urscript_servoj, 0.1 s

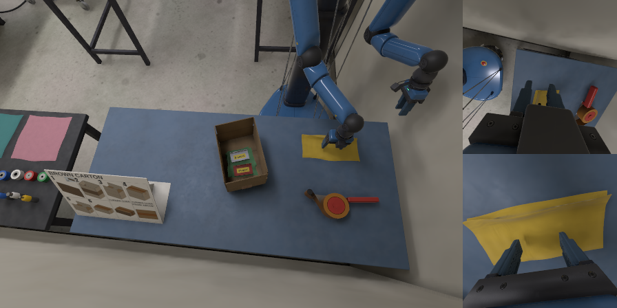R joints -34 26 60 0 -86 34, 503 65 39, 0 0 -100, 1 100 0, 72. L joints 17 -12 133 0 -104 74, 380 308 186, 27 8 -96, 96 1 27, 31. Torso joints 767. Base. Camera 951 -317 1067, -34 -9 -94, -9 99 -6
servoj([-0.5861, 0.4565, 1.0419, 0.0003, -1.4942, 0.5931]) # right
rq_move(60) # right
servoj([0.3000, -0.2150, 2.3251, 0.0005, -1.8221, 1.2971]) # left
rq_move(170) # left
set_torso([0.767])
set_base([0.000, 0.000, 0.0000])

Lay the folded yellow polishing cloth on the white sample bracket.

servoj([-0.5859, 0.4582, 1.0336, 0.0005, -1.4874, 0.5930]) # right
servoj([0.2999, -0.2149, 2.3238, 0.0005, -1.8214, 1.2972]) # left
set_base([0.000, 0.000, 0.0002])
